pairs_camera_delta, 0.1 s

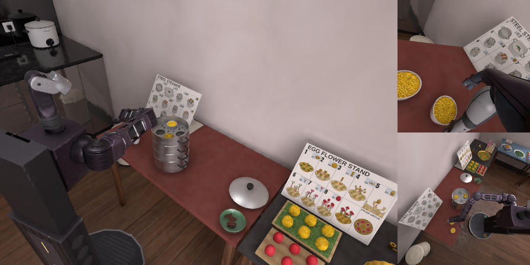R -398 -12 1538, -4 79 62, 19 -60 78, 78, tips 13 -6 104, 20 85 106, 6 85 105, -8 34 56, -18 33 50. Base. Camera 1044, 4 -79 -61

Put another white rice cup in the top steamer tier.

position x=+0 y=+11 z=+8 rotation rx=+0.0 ry=+0.0 rz=-0.1 grip=-6 thumb thumb_x=+0 thumb_y=+5 thumb_z=+0 index index_x=+0 index_y=-4 index_z=+0 middle middle_x=+0 middle_y=-5 middle_z=+0 ring ring_x=+0 ring_y=+0 ring_z=+0 little little_x=+0 little_y=+0 little_z=+0 | base forward=+0 left=+0 turn_left=+0.0
